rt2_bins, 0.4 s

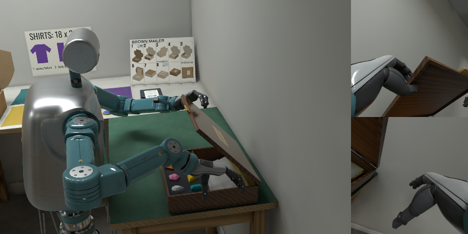R 465 -450 162, 30 -8 -95, 91 -26 31, 96, tips 15 -12 123, 21 105 125, 4 106 126. L 538 -16 260, 17 -97 -18, -76 -1 -65, 22, tips 15 -28 124, 21 -65 125, 4 -65 125. Base. Camera 73 -1451 899, 22 88 -41, 96 -27 -5

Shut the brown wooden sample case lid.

0 128 128 128 128 128 128 0 128 128 128 128 128 128 128 128 128 100 132 114 146 102 113 202 128 128 128 128 128 128 128 128 128 128 128 128
